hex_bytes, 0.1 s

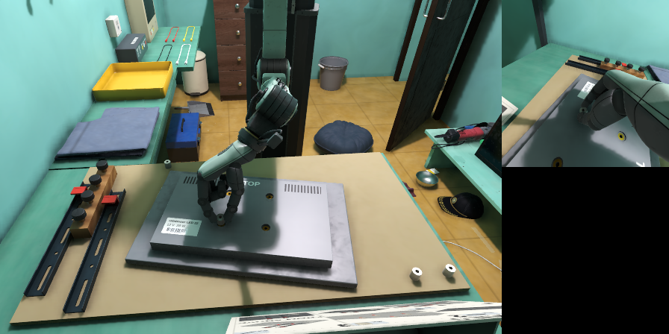R -70 514 477, 1 90 -43, -100 0 -2, 2, tips 20 43 148, 22 73 150, 8 54 76, -14 52 68. Base. Camera 595, -1 62 78, 100 1 0

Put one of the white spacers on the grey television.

7FD8048107F97D381AFEE800800800800800800800800800800800800800800800
